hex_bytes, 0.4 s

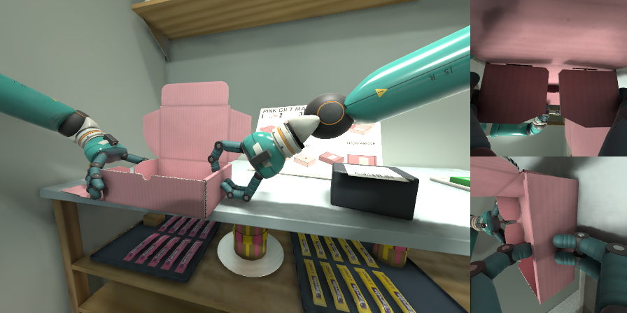R -35 99 330, -78 54 31, 53 84 -14, 24, tips 0 -27 130, 12 13 128, -12 14 128. L -240 111 378, 79 59 -18, 23 0 97, 126, tips 0 94 133, 12 -91 135, -12 -93 134. Base. Head 14 8. Camera 946, 0 14 99, 100 0 0

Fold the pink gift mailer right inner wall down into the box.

8077577AB6058457C3C798007EF80080081F7FD80080E80680080080080080080000080080080F80082A81580081C815800800800800800
